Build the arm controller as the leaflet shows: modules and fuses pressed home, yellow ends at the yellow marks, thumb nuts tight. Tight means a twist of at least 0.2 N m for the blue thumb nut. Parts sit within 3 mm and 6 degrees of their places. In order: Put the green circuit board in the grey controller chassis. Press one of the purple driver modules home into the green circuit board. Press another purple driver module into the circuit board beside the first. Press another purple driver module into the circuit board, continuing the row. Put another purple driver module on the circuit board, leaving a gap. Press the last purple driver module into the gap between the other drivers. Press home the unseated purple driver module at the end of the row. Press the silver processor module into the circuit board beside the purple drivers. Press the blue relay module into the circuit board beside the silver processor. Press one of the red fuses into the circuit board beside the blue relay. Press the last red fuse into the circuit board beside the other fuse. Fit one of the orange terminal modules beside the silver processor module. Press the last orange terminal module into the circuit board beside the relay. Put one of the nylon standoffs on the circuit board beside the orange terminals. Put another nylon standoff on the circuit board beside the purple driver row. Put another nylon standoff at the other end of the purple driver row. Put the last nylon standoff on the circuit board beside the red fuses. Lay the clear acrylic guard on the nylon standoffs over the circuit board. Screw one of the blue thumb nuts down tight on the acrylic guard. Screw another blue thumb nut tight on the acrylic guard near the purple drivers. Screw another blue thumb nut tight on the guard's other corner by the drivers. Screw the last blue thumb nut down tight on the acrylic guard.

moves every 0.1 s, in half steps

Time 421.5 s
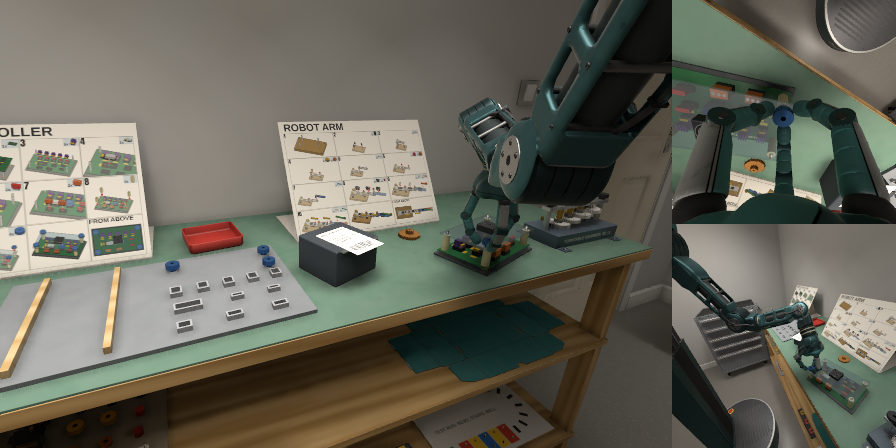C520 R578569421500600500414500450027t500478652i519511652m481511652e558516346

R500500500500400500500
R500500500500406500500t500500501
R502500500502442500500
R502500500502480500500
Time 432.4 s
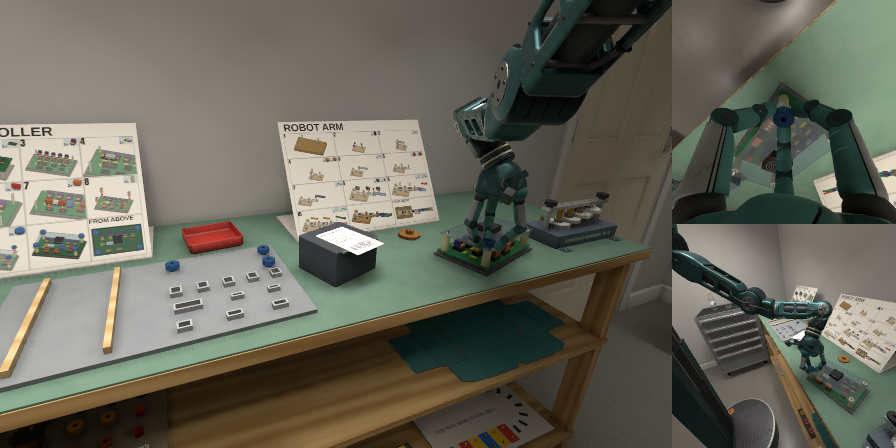C520 R578569421500600500427500569022t500480652i516510653m483510652e560495369

R500500500500488500500t500498500i501501500m499501500
R500500500502454500500t500498500i502501500m499501500
R500500500502418502500
R500500498500402500500
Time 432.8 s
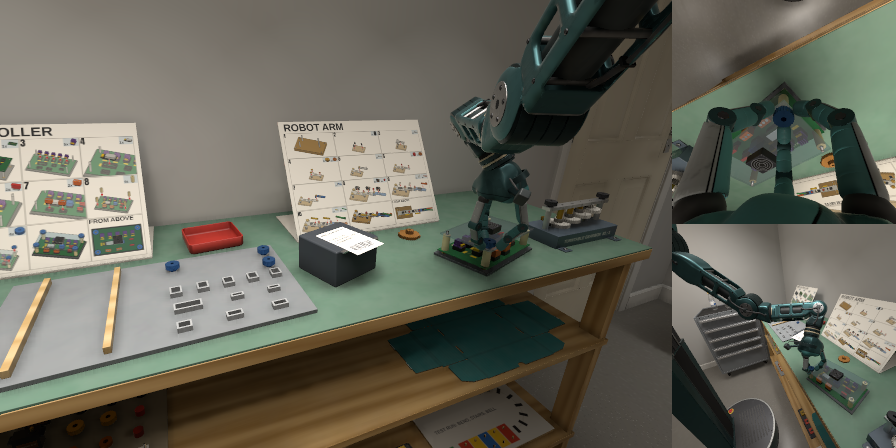C520 R578569421499600500409499541026t500478652i518511653m482511652e559503363

R500500500500398498500i501501500
R500500500500398500500m499501500
R500500498500400500500
R500500498502400500500t500499500
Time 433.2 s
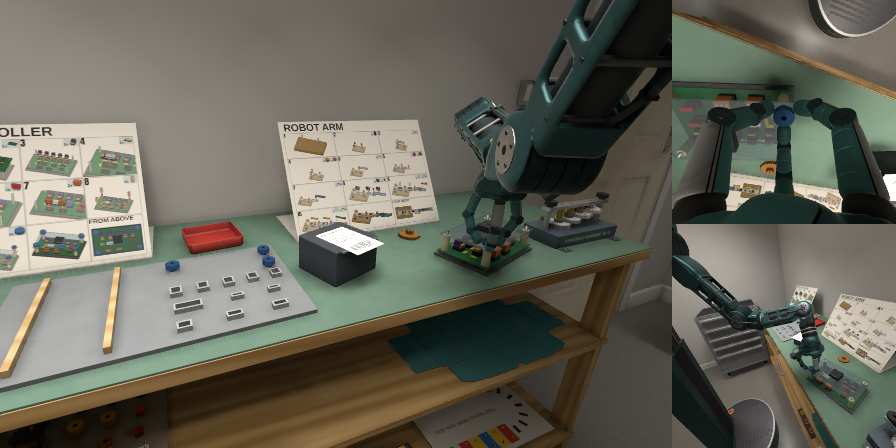C520 R578569421500600499406499467028t500478652i519511653m481511652e558513350

R500502500502398500500
R502500500502398500500
R502500500502406500500
R502500500502442500500
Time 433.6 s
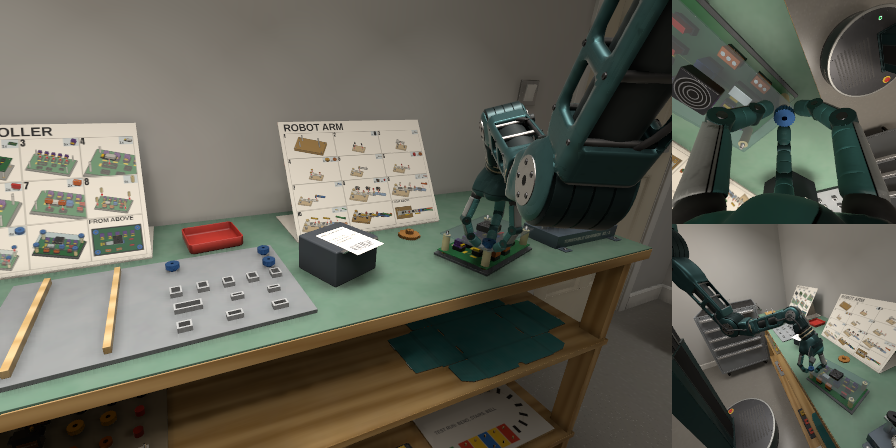C520 R578569421500600500446500416029t500477652i520511653m480511652e560519340

R500500500500480500500
hold
hold
R500502500500502500500t500502500i497498500m502499500
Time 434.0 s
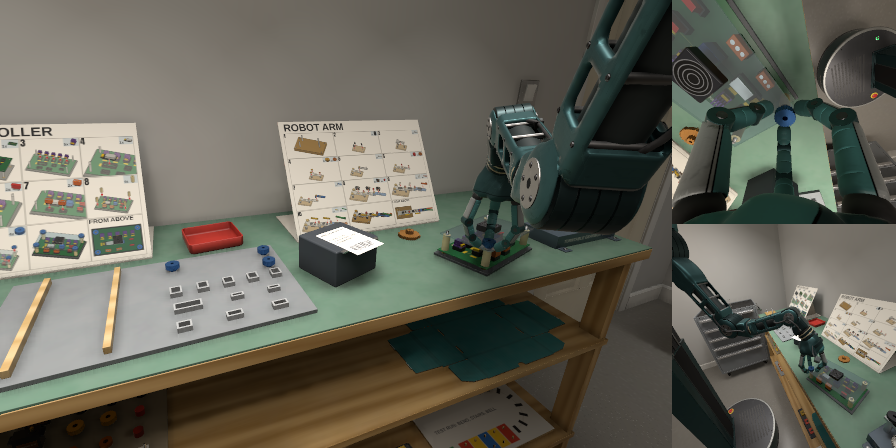C520 R578569421500600500461500408029t500477652i520511653m480511652e561519340

R502500498500504500500t500505500i495497500m504498500
R500500500500506500500
R500500500t500505500i500500499m504498500
R498500500500504500500t500501499i495497498m502499499
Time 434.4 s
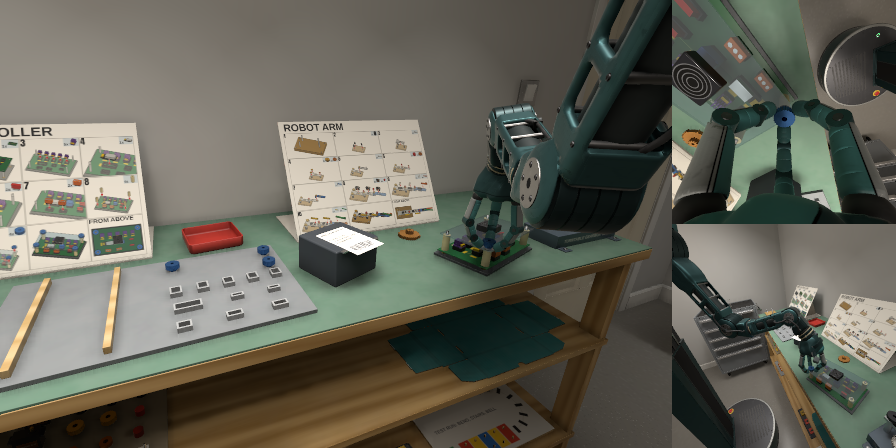C520 R578569421500600500458500409023t500481653i518510654m483510653e561519340

R498502500500512500500t500505497i490494495m508496496
R500502500498546500500t500507497i487493494m510494495
R500500500500580500500t500508497m510494495
R498500500500596500500t500509496i487493493m511494494
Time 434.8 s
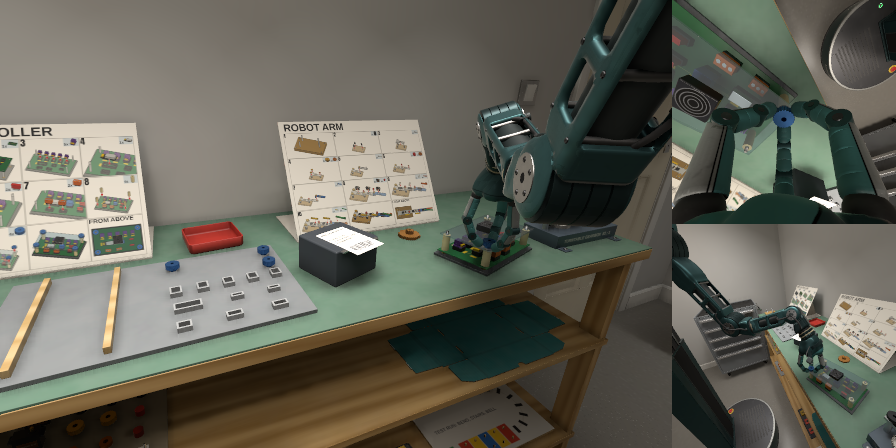C520 R578569421500600500431500427021t500481652i516509653m484509652e559518343

R498500500500600500500t500510496i486492493m512493494
R500500500500602500500t500510495m512493493
R500500500500602500500
R498500500498602500500
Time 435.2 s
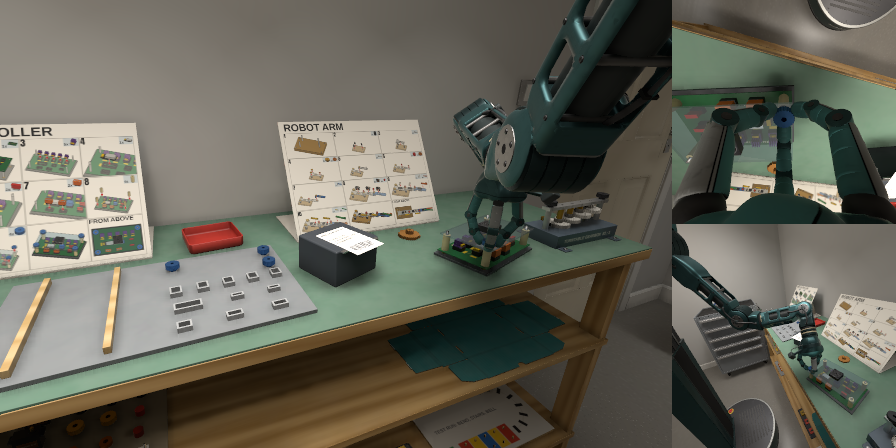C520 R578569421500600501400500494020t500482652i516509652m484509652e558511353

R498500500498600500500
R498498500498600500500
R500498500498594500500
R500498498498558500500
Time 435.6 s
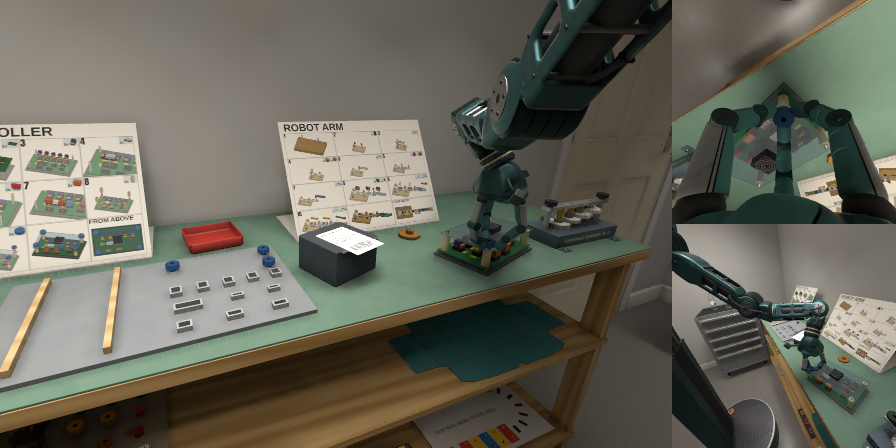C520 R578569421500600500422500563020t500481652i516509652m484509651e560498367

R500498498500520500500
R500498498500504500500t500508497i488493494m510494495
Rt500506497i490494495m508495496
Rt500507497m509495496
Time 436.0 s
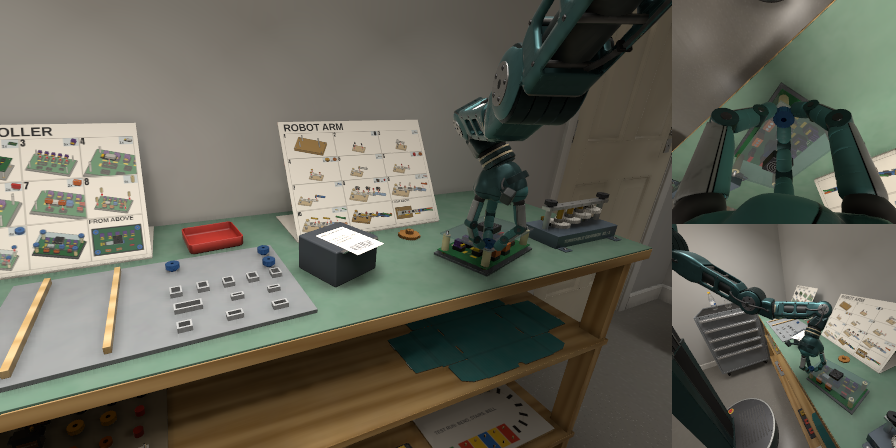C520 R578569421500600500428500570021t500481652i516509652m484509652e560495369

Rt500506498i492495496m508495497
R500498500500498500500t500502499i497498499m503498499
R498498500500496500500t500499500i501500500m499500500
R498500500500494500500t500499500m499501500
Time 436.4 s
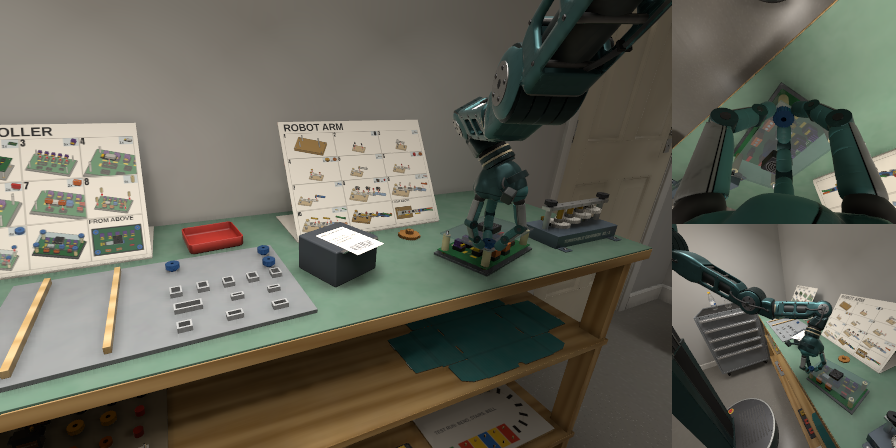C520 R578569421500600500427500568023t500480652i517510653m483510652e560495369

R500500500500488500500t500498500i502501500m498501500
R500500500500454500500
R500500500502420500500
R500500498500402500500
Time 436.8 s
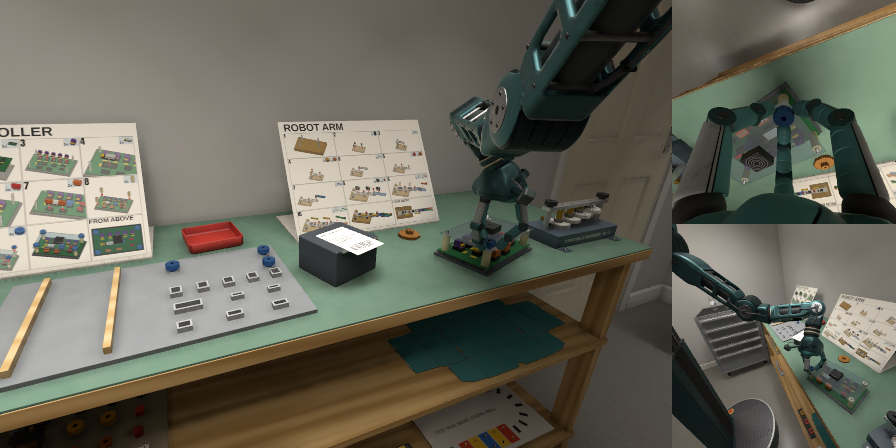C520 R578569421500600500406500533027t500478652i518511653m481511652e558503363

R500500498500398500500
R500500500500400500500i502501500
R500502500502400500500
R500500500502398500500
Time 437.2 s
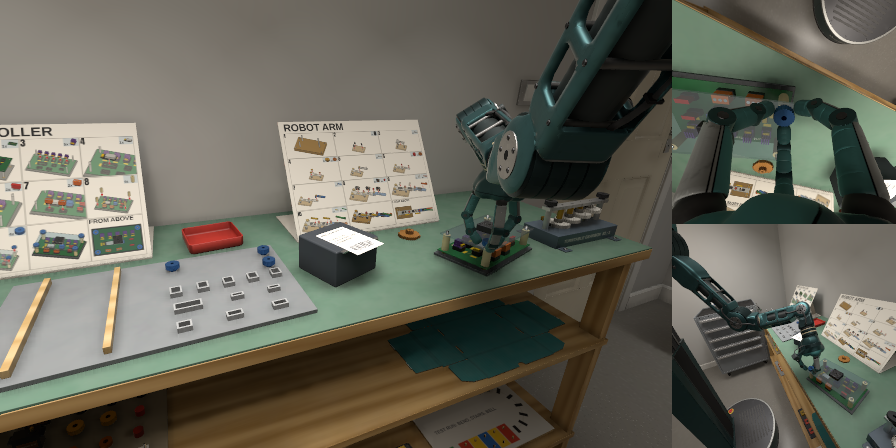C520 R578569421500600500409500458028t500478652i520511653m481511652e558513350

R500500498500398500500t500499500m499501500
R502500498500400500500
R502500500502406500500
R502500500502440500500
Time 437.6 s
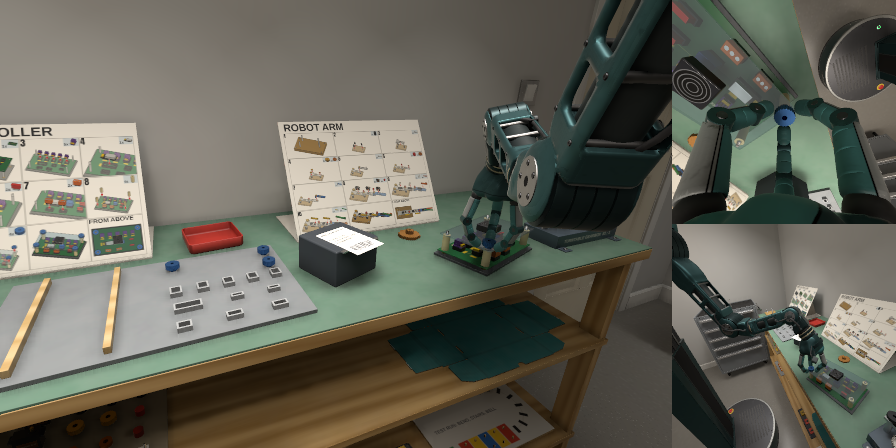C520 R578569421500600500457500409029t500477652i520512653m480511652e560519341

hold
hold
hold
R500500500500502500500t500504500i494497499m504498500
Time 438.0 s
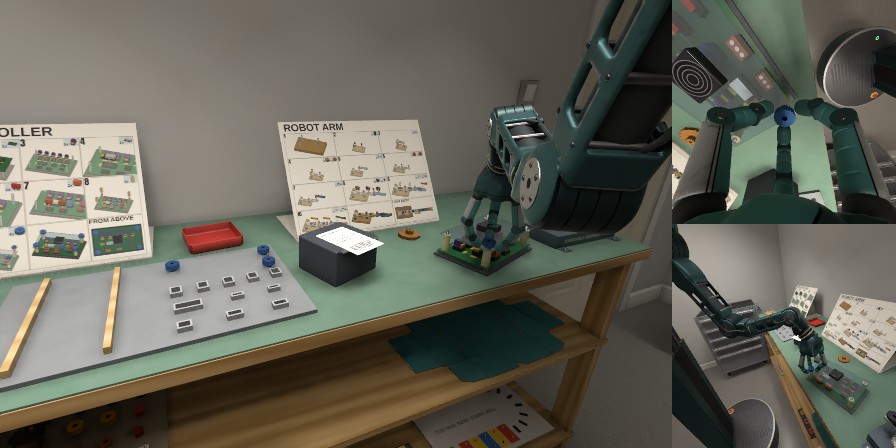C520 R578569421500600500461500408029t500477652i520512653m480511652e561519340

R500500500500504500500
R500500500500504500500t500504500m504498500
R500500500500504500500t500499500i500500499m502499500
R498502500500506500500t500503498i494497497m505497497
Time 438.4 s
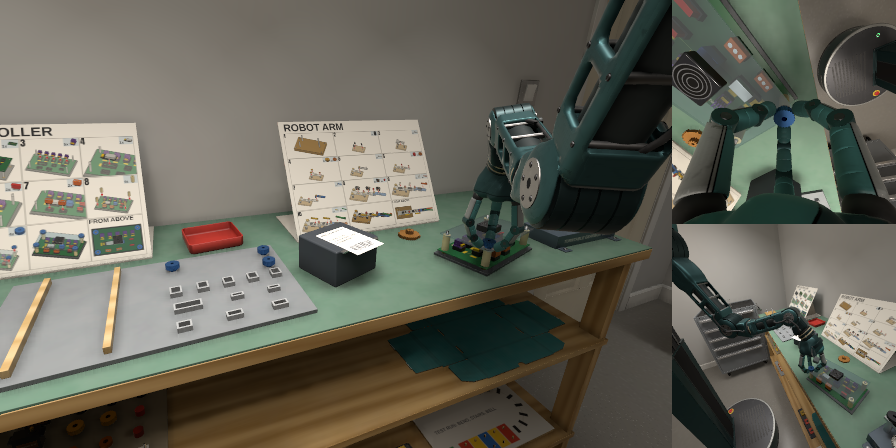C520 R578569421500600500458500409024t500480652i518510653m483510653e561519340

R498502500500512500500t500508497i489494495m510494495
R500500500500544500500t500508497
R500500500500580500500
R500500500500598500500t500508496i490494495m509495495
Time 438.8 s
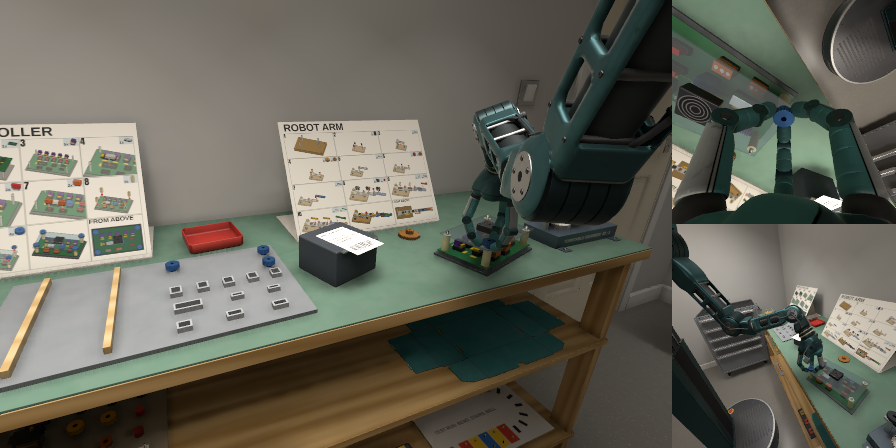C520 R578569421500600500425500434021t500481652i516509652m484509652e559518343

R500500500500600500500t500509496i488493494m511494494
R500500500498600500500t500510495i487492493m512493493
R500500500498602500500t500510496m512493494
R500500500500602500500
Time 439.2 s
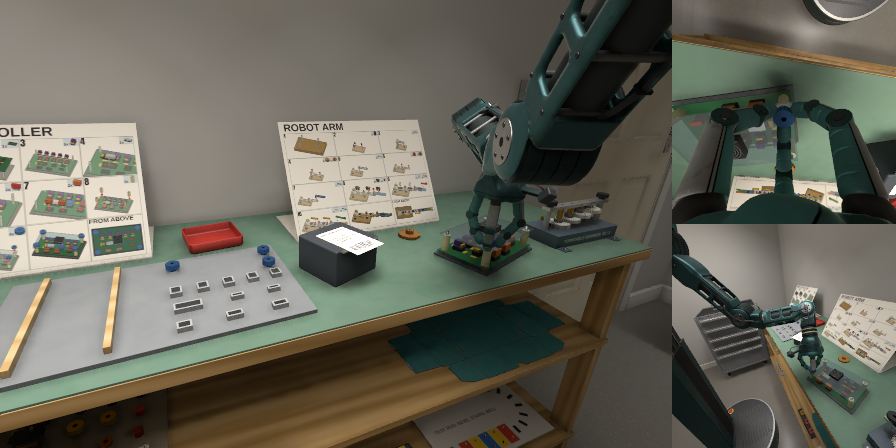C520 R578569421500600500400500504020t500481652i516509652m484509652e558511354

R498500500500600500500
R498500500498600500500
R500498498498594500500
R500498498500558500500
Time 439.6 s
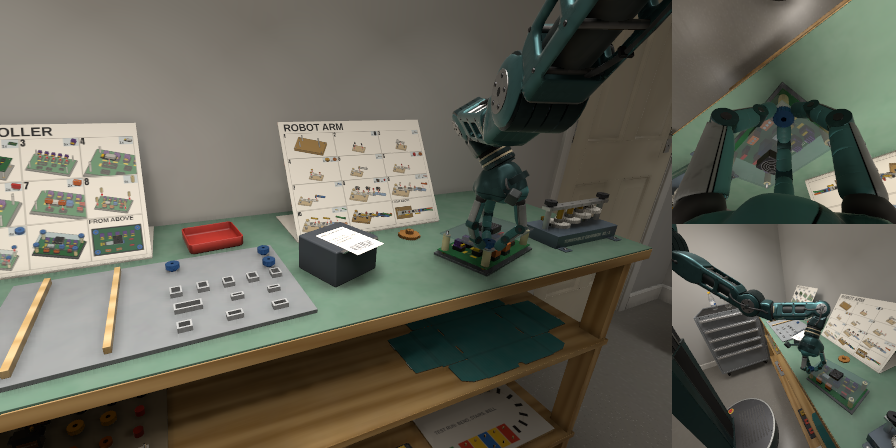C520 R578569421500600500426500567020t500481652i516509652m484509652e560498367

R500498498500520500500
Rt500508496i490493495m510494495
Rt500507497i492494496m508495496
Rt500505498i493495497m506496497
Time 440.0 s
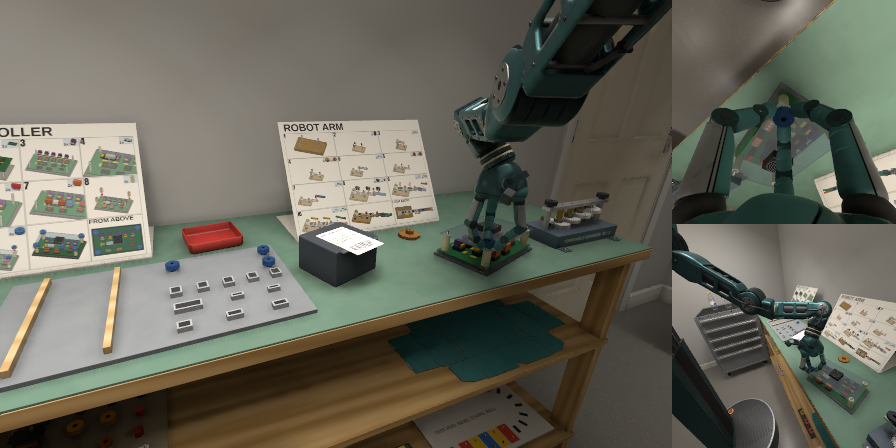C520 R578569421500600500428500570021t500481652i516509652m484509652e560496369

R500500500498498500500t500502499i498498499m503498499
R500500500500496500500t500499500i500500499m500500499
R500500498500494500500t500499500i501500500m499501500
R498500498500488500500t500498500i501501500m498501500
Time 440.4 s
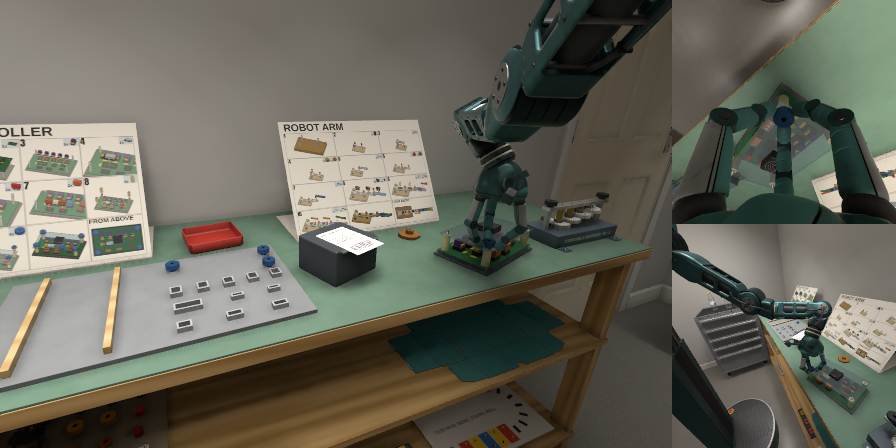C520 R578569421500600500426500567024t500480652i517510652m482510652e560496369

R498500500500456500500i501501500
R500500500500420500500
R500500500500402500500
R500500500502398500500
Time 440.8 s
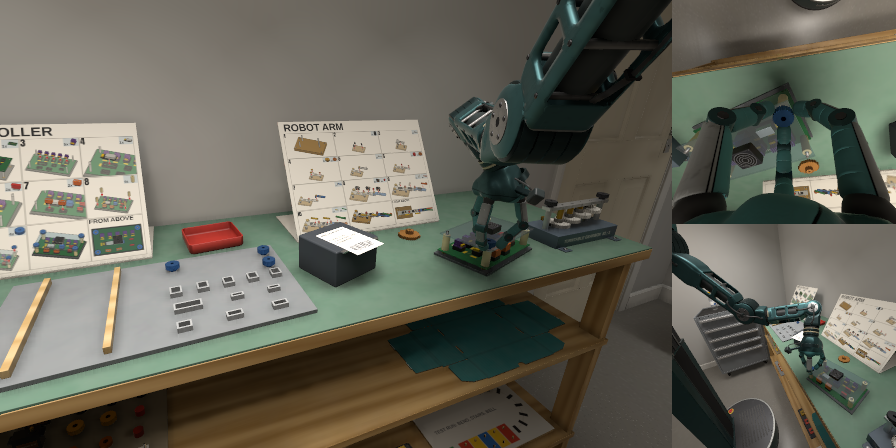C520 R578569421499600500401500514026t500478652i518511652m482510652e558506360

R500500500502398500500i501501500m499501500
R500500498502398500500
R502500500500398500500
R502502500500400500500
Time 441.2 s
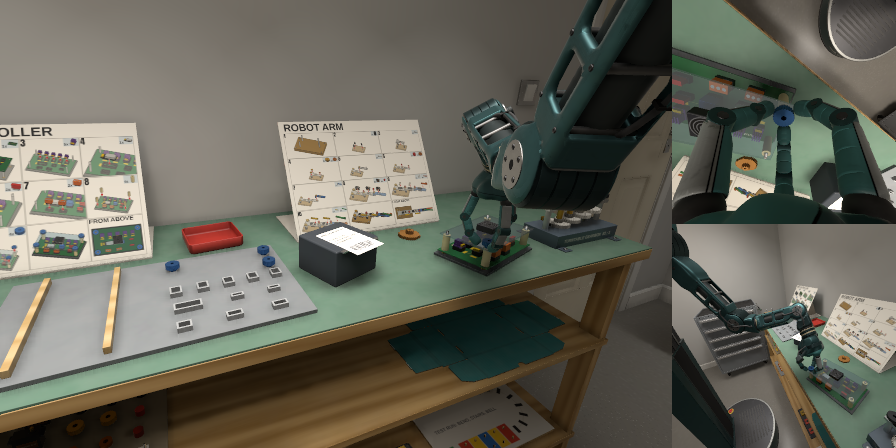C520 R578569421499600499419499441028t500478652i519511652m481511652e558515347

R500500500502400500500
R500500498502406500500t500499500
R502500500502442500500
R502500500502480500500
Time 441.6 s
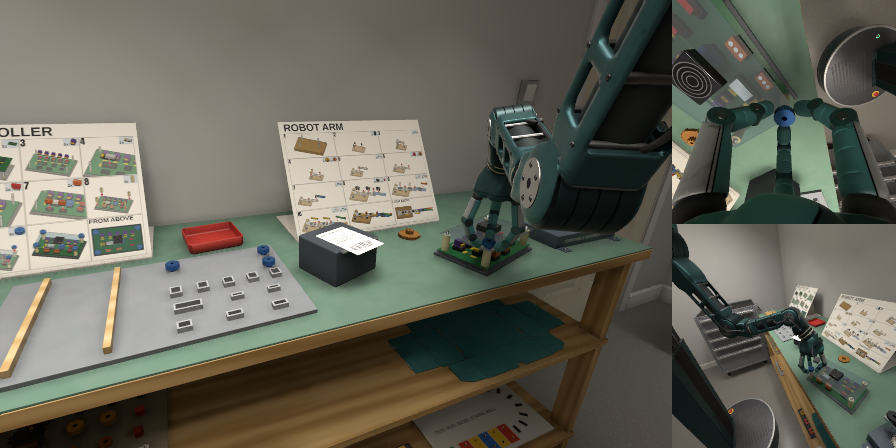C520 R578569421500600500460500408028t500477652i519511652m481511652e561519340

R500500500500496500500m499500500
hold
Ri501500500
Rt500502500i498499500m502499500
R500500500500502500500t500504500i496498500m503498500
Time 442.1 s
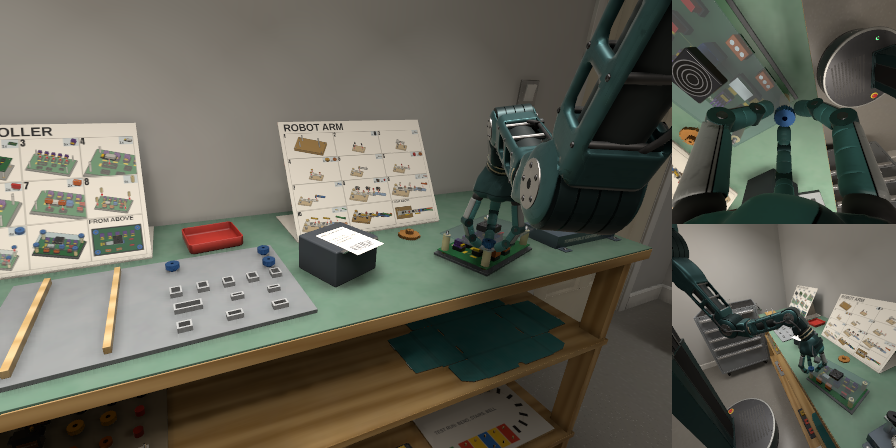C520 R578569421500600500461500408029t500477652i519511652m480511652e561519340

R500500500500504500500
R500500500500506500500t500504500i498499500m504498500
Rt500499500i500500499m504498500
R498502500500504500500t500502499i496498498m502499499
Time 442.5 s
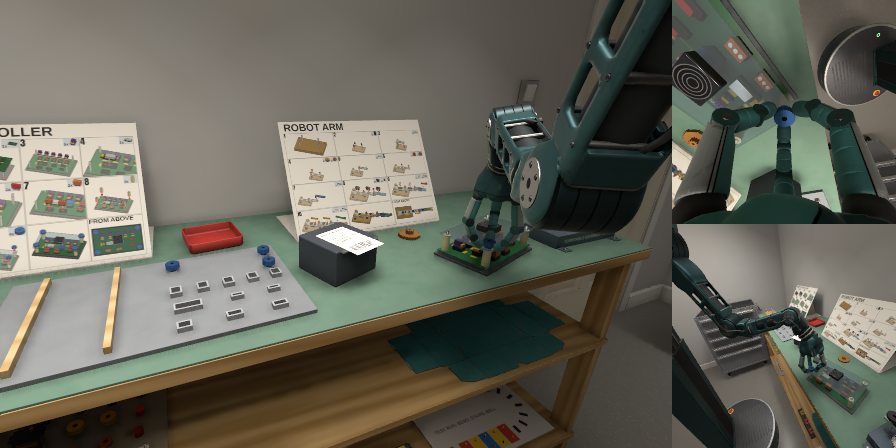C520 R578569421500600500458500409023t500481652i518510653m483510653e561519340

R500502500500512500500t500506497i491495495m507496496
R500500500500546500500t500508497i489493495m509495495
R500500500498580500500
R498500502500596500500t500509497m510494495
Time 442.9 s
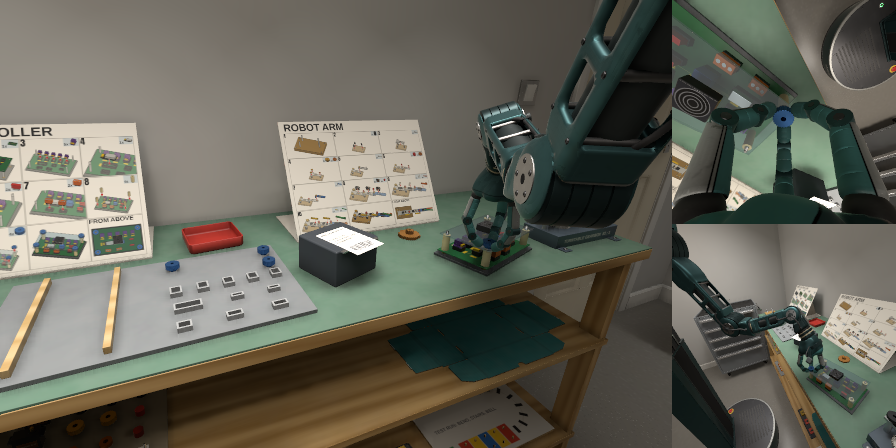C520 R578569421499600500431500427021t500481652i516509652m484509652e559518343

R498500500500600500500t500509496i489494495m511493494
R500500500500602500500t500510496i487493494m512493494
R500500500498602498500
R500500500498600498500
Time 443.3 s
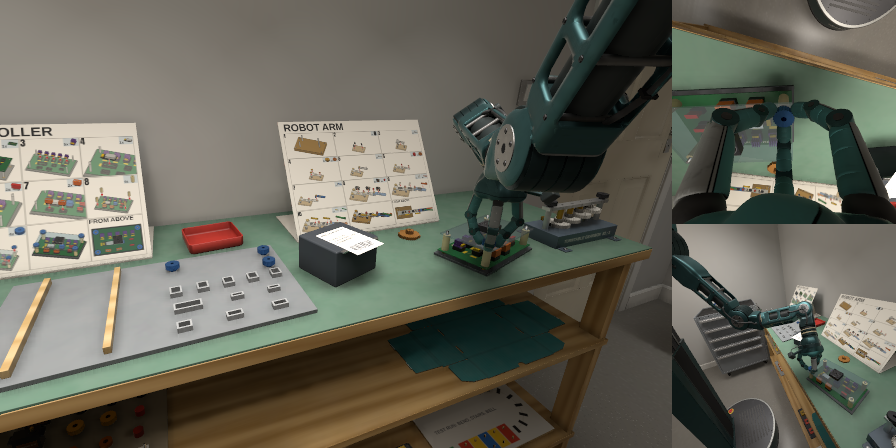C520 R578569421500600500400500494020t500481652i516509652m484509652e557511354

R500500500498600500500
R500500500500600500500
R500500500500594500500
R500498498500558500500
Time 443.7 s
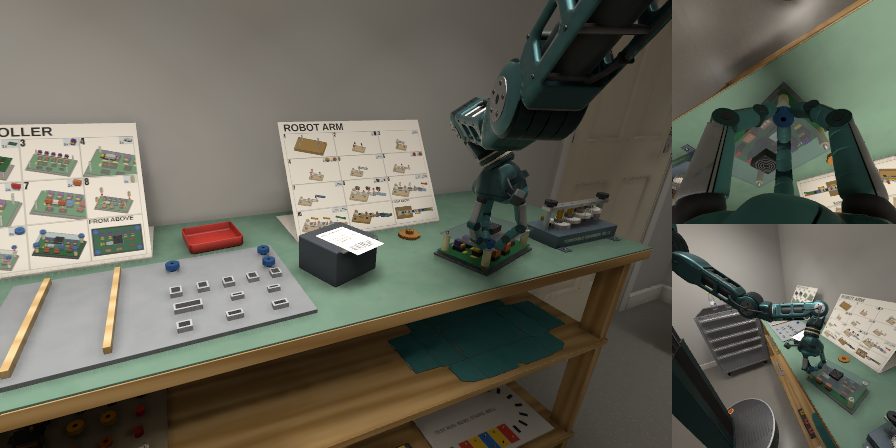C520 R578569421500600500422500562020t500481652i516509652m484509652e560498367

R500498498498522500500
Rt500509496i489494495m509493495
Rt500507497i492495496m507495496
Rt500505498i494497497m506496497
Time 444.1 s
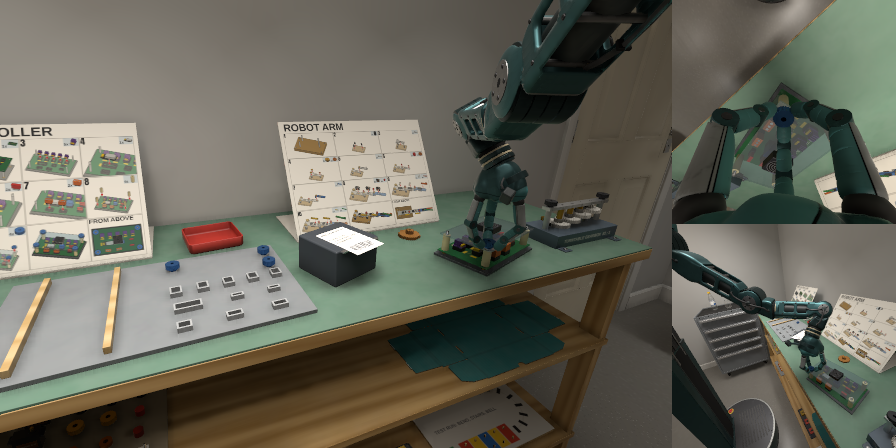C520 R578569421500600500428500570021t500481652i516509652m484509652e560495369

R500500500500498500500t500502499i498499499m502498499
R500500500500496500500t500499500i501500500m501500500
R500500500500494500500t500499500m499500500
R500500498500488500500t500498500i501501500m499501500
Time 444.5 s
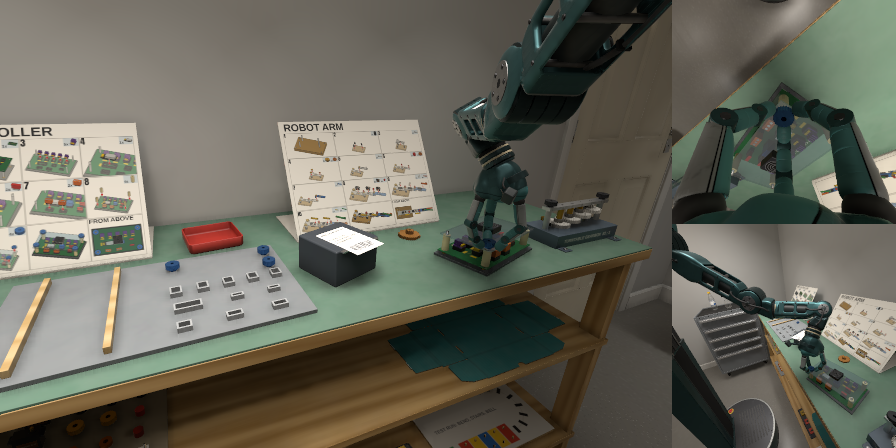C520 R578569421500600500427501568023t500480652i517510652m483510652e560495369

R500500500502456502500t500498500i502501500m498501500
R500502500502420502500
R500500498500402500500
R498500498500398498500
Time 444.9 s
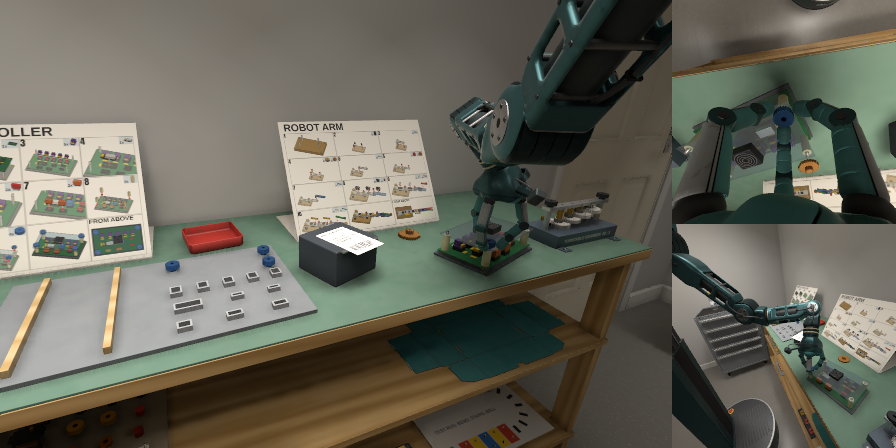C520 R578569421499600500401499514027t500478652i519511652m482511652e558506359

R498500500502398498500
R500500500502398500500
R502502502500398500500m499501500
R502502502500398500500i501500500
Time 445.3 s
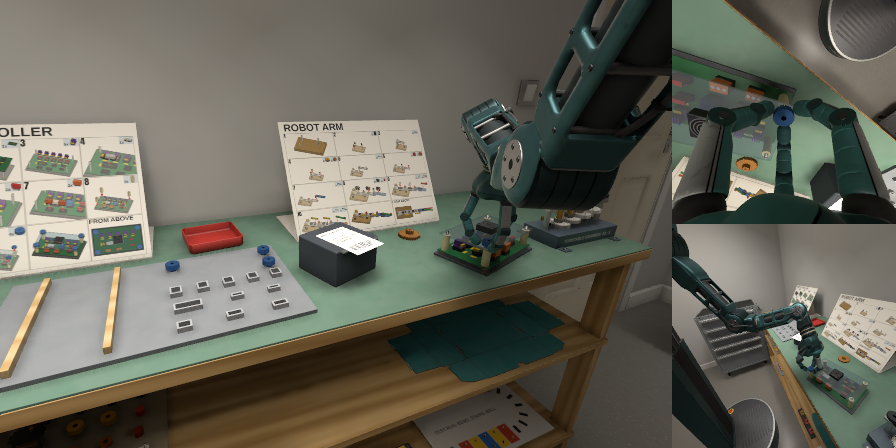C520 R578569421500600499414500450027t500478652i519511652m481511652e558515347

R500500500502400500500t500499500
R500500498502406500500
R502500500502442500500
R502500502500480500500
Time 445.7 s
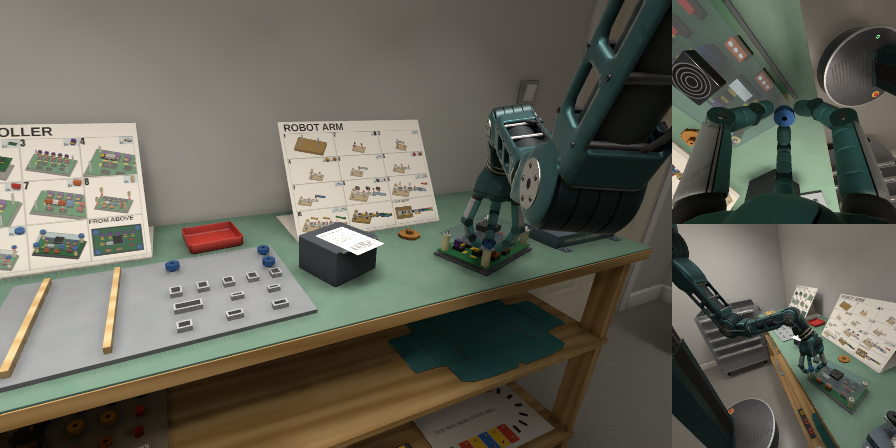C520 R578569421500600500460500408029t500477652i520511653m480511652e561519340

R500500500500496500500
hold
hold
R500500500500502500500t500502500i497499500m502499500
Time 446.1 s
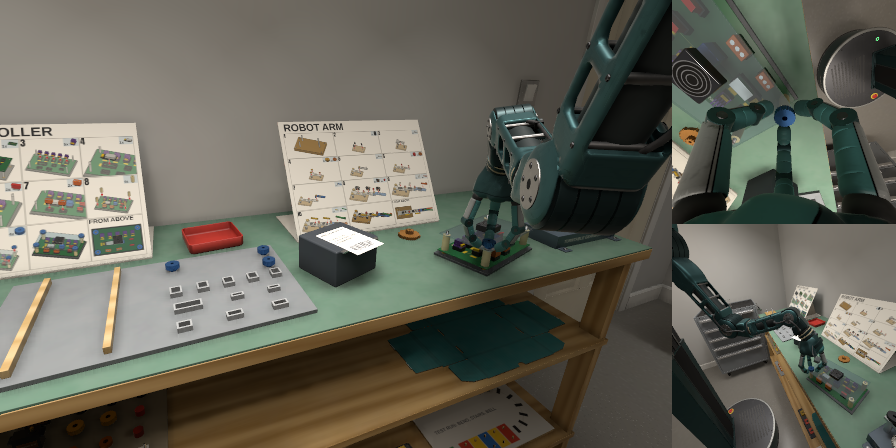C520 R578569421500600500461500408029t500477652i520511653m480511652e561519340

R500500500500504500500t500505500i496497500m504498500
R500500500500506500500
Rt500505500i499500500m504498500
R500500500500504500500t500502499i496498498m502499499
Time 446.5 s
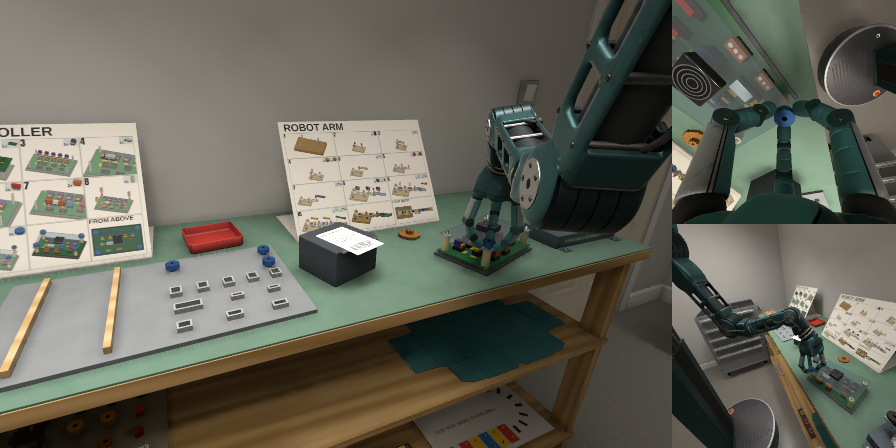C520 R578569421500600500458501409023t500481653i518510653m483510653e561519340

R500502500500512500500t500505497i491495495m507496496
R500502498498540500500t500507496i488493494m510494495
R500500500498570502500m511494495
R500500500500586500500t500510496i489494495m511494495
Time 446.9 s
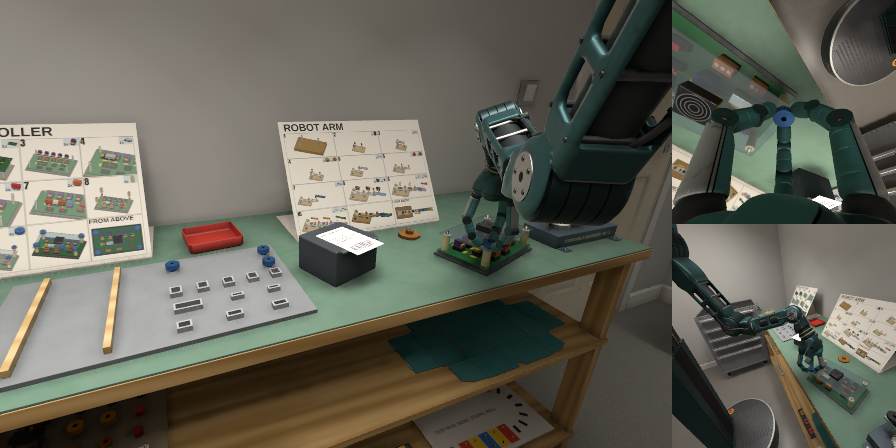C520 R578569421499600500428499431021t500481652i516509652m484509652e560518342

R498500500500588498500t500507497i491495496m508495496
R500500500500588500500t500508496i490494495m510494495
R500500500500582500500t500509496i488493494m511494494
R500500500500552498500t500510496i487492494m512493494
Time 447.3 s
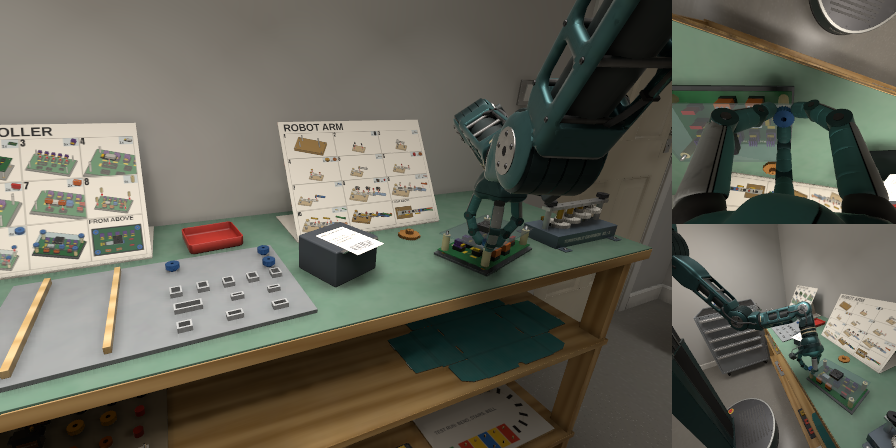C520 R578569421500600500401500484021t500481652i516509652m484509652e558513351

Rt500507497i491495496m508495496
hold
Rt500508497i490494495m509494495
Rt500506497i492495496m508495496
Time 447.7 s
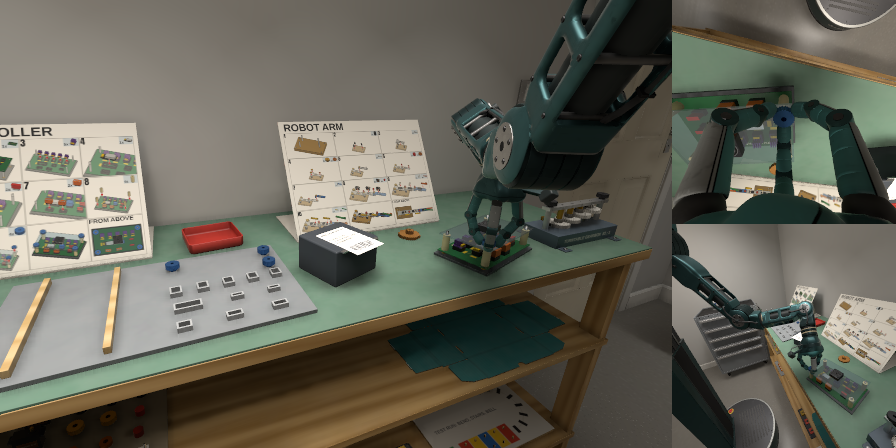C520 R578569421501600500401501487021t500481652i516509652m484509652e557512352

R500500500500498500500t500502499i497498499m503498499
R500500500500496502500t500499500i501500500m499500500
R500500500500496502500t500499500i501501500m499501500
R500500500500490500500t500498500i502501500m498501500
